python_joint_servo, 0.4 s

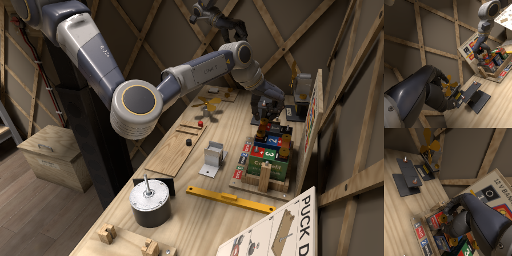R joints 14 54 -80 81 34 -60 32, 517 66 147, 0 0 -100, 82 57 0, 29, tips 15 25 124, 24 69 125, 6 69 125, -10 40 66, -22 39 59. L joints 20 99 131 116 -59 -116 -164, 364 346 260, 48 -21 -85, -78 35 -52, 31, tips 15 -15 125, 15 -78 125, 6 -43 74, -10 -41 66, -22 -39 59. Torso joints 711. Base. Camera 579 -625 574, -34 75 -57, 92 38 -5
right.servo_j([0.239, 0.936, -1.395, 1.409, 0.586, -1.051, 0.566])
right.gripper.move(0.029)
right.move_thumb(0.015, 0.025, 0.124)
right.move_index(0.024, 0.069, 0.125)
right.move_middle(0.006, 0.069, 0.125)
right.move_ring(-0.010, 0.040, 0.066)
right.move_little(-0.022, 0.039, 0.059)
left.servo_j([0.354, 1.724, 2.284, 2.021, -1.031, -2.017, -2.861])
left.gripper.move(0.031)
left.move_thumb(0.015, -0.015, 0.125)
left.move_index(0.015, -0.078, 0.125)
left.move_middle(0.006, -0.043, 0.074)
left.move_ring(-0.010, -0.041, 0.066)
left.move_little(-0.022, -0.039, 0.059)
torso.move(0.711)
base.move(0.000, 0.000, 0.000)

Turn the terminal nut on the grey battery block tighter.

right.servo_j([0.245, 0.908, -1.406, 1.380, 0.577, -1.005, 0.546])
right.gripper.move(0.028)
right.move_thumb(0.015, 0.026, 0.124)
right.move_index(0.024, 0.068, 0.125)
right.move_middle(0.006, 0.068, 0.125)
right.move_ring(-0.010, 0.040, 0.067)
right.move_little(-0.021, 0.039, 0.059)
left.gripper.move(0.030)
left.move_middle(0.006, -0.044, 0.074)
left.move_ring(-0.010, -0.041, 0.065)
left.move_little(-0.021, -0.039, 0.059)
